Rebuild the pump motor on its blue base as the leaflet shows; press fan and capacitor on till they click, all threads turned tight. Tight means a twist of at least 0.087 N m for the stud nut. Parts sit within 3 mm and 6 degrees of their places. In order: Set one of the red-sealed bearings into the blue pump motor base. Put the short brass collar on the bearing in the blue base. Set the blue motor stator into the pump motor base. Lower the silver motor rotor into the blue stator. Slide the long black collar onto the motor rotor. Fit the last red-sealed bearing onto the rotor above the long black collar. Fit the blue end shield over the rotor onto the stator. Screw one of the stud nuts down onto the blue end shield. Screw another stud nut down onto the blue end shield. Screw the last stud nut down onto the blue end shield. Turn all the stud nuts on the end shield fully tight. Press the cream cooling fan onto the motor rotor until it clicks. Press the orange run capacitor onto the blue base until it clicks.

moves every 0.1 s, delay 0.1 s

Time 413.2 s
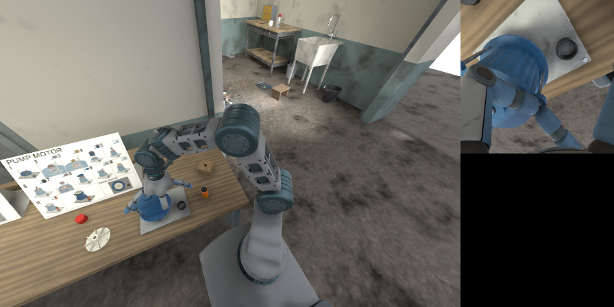C548 R429650321484598490554500416002t500490628i624500637m500510628r378500639e505557319

hold
R500500500500515500500
R500500500500530500500
R500499500500536500500
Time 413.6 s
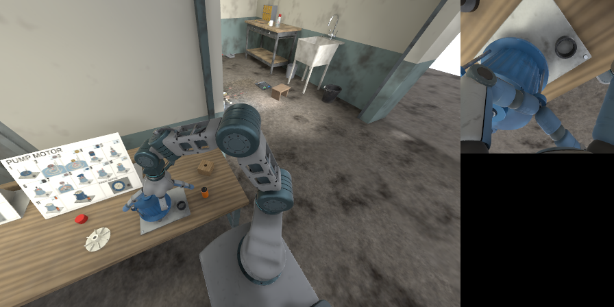C548 R429650321482598492542500409002t500490628i626500636m500510628r376500638e505557319

R500500500500536500500
R500500500500536500500
R500500500500536500500e500502492
R500500500500536500500
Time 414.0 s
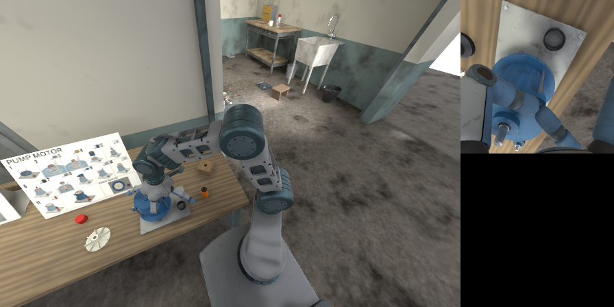C548 R429650321481598502490500400002t500490628i626500636m500510628r376500638e507555316

R500500500500537500500
R500500500500537500500
R500500500500536500500
R500500500500536500500
